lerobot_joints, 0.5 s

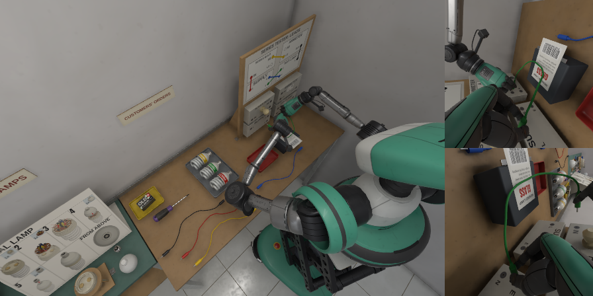R joints 60 16 -39 54 70 -70 -118, 669 -94 97, 64 8 -76, -42 87 -26, 1, tips 14 36 125, 16 58 127, 7 45 65, -10 42 58, -22 42 52. L joints 50 35 -52 112 36 -68 -30, 541 62 171, 60 27 -76, -27 96 13, 1, tips 16 -35 124, 16 -57 125, 7 -45 62, -10 -43 56, -22 -42 51. Torso joints 290. Base. Camera -44 505 1053, 53 -15 -84, -34 -94 -4
{"right_j1.pos": 59.8, "right_j2.pos": 15.8, "right_j3.pos": -38.7, "right_j4.pos": 53.7, "right_j5.pos": 70.1, "right_j6.pos": -69.6, "right_j7.pos": -117.9, "right_grip.pos": 1, "right_thumb_x.pos": 14.1, "right_thumb_y.pos": 35.6, "right_thumb_z.pos": 124.8, "right_index_x.pos": 15.5, "right_index_y.pos": 58.3, "right_index_z.pos": 126.9, "right_middle_x.pos": 6.8, "right_middle_y.pos": 44.7, "right_middle_z.pos": 64.8, "right_ring_x.pos": -10.3, "right_ring_y.pos": 42.5, "right_ring_z.pos": 57.6, "right_little_x.pos": -22.1, "right_little_y.pos": 41.6, "right_little_z.pos": 52.1, "left_j1.pos": 50.5, "left_j2.pos": 35.2, "left_j3.pos": -52.3, "left_j4.pos": 112.0, "left_j5.pos": 36.1, "left_j6.pos": -67.7, "left_j7.pos": -30.5, "left_grip.pos": 1, "left_thumb_x.pos": 16.0, "left_thumb_y.pos": -34.6, "left_thumb_z.pos": 124.2, "left_index_x.pos": 16.1, "left_index_y.pos": -57.1, "left_index_z.pos": 125.5, "left_middle_x.pos": 6.6, "left_middle_y.pos": -44.7, "left_middle_z.pos": 62.5, "left_ring_x.pos": -10.1, "left_ring_y.pos": -43.1, "left_ring_z.pos": 55.6, "left_little_x.pos": -22.1, "left_little_y.pos": -42.1, "left_little_z.pos": 50.5, "t1.pos": 290.1, "forward.pos": 0.0, "left.pos": 0.0, "turn_left.pos": 0.0}

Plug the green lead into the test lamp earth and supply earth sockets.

{"right_j1.pos": 63.3, "right_j2.pos": 12.6, "right_j3.pos": -38.5, "right_j4.pos": 45.1, "right_j5.pos": 71.6, "right_j6.pos": -70.4, "right_j7.pos": -124.5, "right_grip.pos": 0, "right_thumb_x.pos": 15.2, "right_thumb_y.pos": 43.5, "right_thumb_z.pos": 122.5, "right_index_x.pos": 16.8, "right_index_y.pos": 49.4, "right_index_z.pos": 124.4, "right_middle_x.pos": 6.8, "right_middle_y.pos": 44.7, "right_middle_z.pos": 65.9, "right_ring_x.pos": -10.3, "right_ring_y.pos": 42.6, "right_ring_z.pos": 58.2, "right_little_x.pos": -21.1, "right_little_y.pos": 40.6, "right_little_z.pos": 52.8, "left_j1.pos": 50.5, "left_j2.pos": 35.2, "left_j3.pos": -52.2, "left_j4.pos": 112.0, "left_j5.pos": 36.2, "left_j6.pos": -67.7, "left_j7.pos": -30.5, "left_grip.pos": 0, "left_thumb_x.pos": 17.6, "left_thumb_y.pos": -47.6, "left_thumb_z.pos": 120.2, "left_index_x.pos": 18.1, "left_index_y.pos": -45.1, "left_index_z.pos": 121.4, "left_middle_x.pos": 6.6, "left_middle_y.pos": -44.7, "left_middle_z.pos": 62.3, "left_ring_x.pos": -10.2, "left_ring_y.pos": -43.3, "left_ring_z.pos": 55.5, "left_little_x.pos": -21.8, "left_little_y.pos": -42.1, "left_little_z.pos": 50.4, "t1.pos": 290.1, "forward.pos": 0.0, "left.pos": 0.1, "turn_left.pos": 0.0}
